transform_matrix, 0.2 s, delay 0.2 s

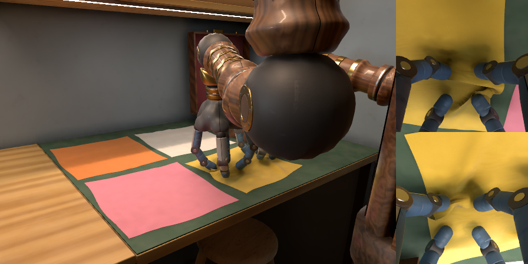R 446 -93 21, -4 18 -98, 58 81 13, 51, tips 0 -36 177, 34 0 176, 0 35 176, -33 0 176. L 404 49 21, 3 -18 -98, -82 56 -13, 50, tips 0 36 176, 33 0 176, 0 -34 176, -34 0 176. Base. Camera -223 471 324, 85 -46 -28, -47 -88 3
right matrix: -0.816 0.577 -0.038 0.446 0.563 0.807 0.182 -0.093 0.136 0.127 -0.983 0.021; gripper: 0.051; thumb: 0.000 -0.036 0.177; index: 0.034 0.000 0.176; middle: 0.000 0.035 0.176; ring: -0.033 0.000 0.176
left matrix: -0.571 -0.821 0.027 0.404 -0.810 0.557 -0.183 0.049 0.135 -0.126 -0.983 0.021; gripper: 0.050; thumb: 0.000 0.036 0.176; index: 0.033 0.000 0.176; middle: 0.000 -0.034 0.176; ring: -0.034 0.000 0.176
base: 0.000 0.000 0.000

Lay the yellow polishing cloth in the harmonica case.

right matrix: -0.818 0.574 -0.033 0.451 0.560 0.808 0.186 -0.095 0.133 0.134 -0.982 0.018; gripper: 0.045; thumb: 0.000 -0.033 0.176; index: 0.032 0.000 0.176; middle: 0.000 0.032 0.176; ring: -0.030 0.000 0.176
left matrix: -0.573 -0.819 0.035 0.407 -0.809 0.558 -0.186 0.053 0.133 -0.135 -0.982 0.017; gripper: 0.045; thumb: 0.000 0.034 0.177; index: 0.031 0.000 0.176; middle: 0.000 -0.031 0.176; ring: -0.031 0.000 0.176
